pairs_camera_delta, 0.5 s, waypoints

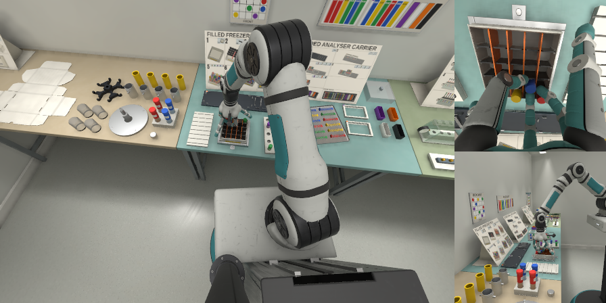R 14 -153 967, 0 46 89, -54 -75 39, 23, tips 0 -19 147, 102 -33 138, 12 16 147, -12 16 147, -105 -34 136. Base. Camera 855, 0 -45 -89

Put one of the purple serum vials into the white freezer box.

position x=+12 y=-9 z=-17 rotation rx=+0.6 ry=-0.5 rz=+0.3 grip=+4 thumb thumb_x=+0 thumb_y=-2 thumb_z=-1 index index_x=+11 index_y=-4 index_z=-9 middle middle_x=+0 middle_y=+1 middle_z=+0 ring ring_x=-1 ring_y=+1 ring_z=-1 little little_x=-8 little_y=-3 little_z=-7 | base forward=+1 left=+0 turn_left=+0.0
